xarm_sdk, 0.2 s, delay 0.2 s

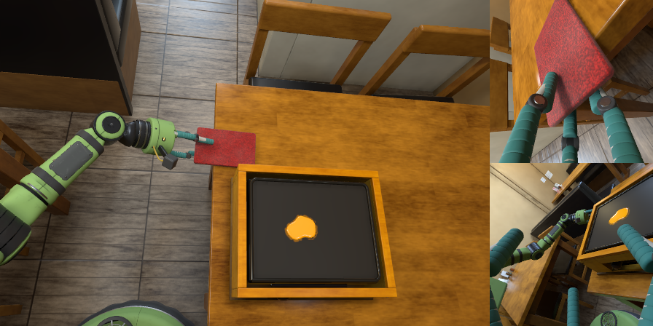R 494 -192 257, 22 97 -7, 93 -23 -29, 102. L 612 322 -1, 70 -58 -43, -72 -53 -45, 35. Camera 356 87 773, 36 16 -92, 70 -70 15
right.set_servo_cartesian([494.0, -191.6, 257.2, -103.3, -72.5, -0.1])
right.set_gripper_position(850)
left.set_servo_cartesian([612.3, 322.3, -0.6, -133.4, -51.5, -93.3])
left.set_gripper_position(291)

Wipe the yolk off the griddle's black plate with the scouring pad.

right.set_servo_cartesian([495.2, -191.1, 256.5, -103.3, -72.4, 0.0])
left.set_servo_cartesian([611.0, 321.1, -6.6, -134.5, -51.1, -92.8])
left.set_gripper_position(173)
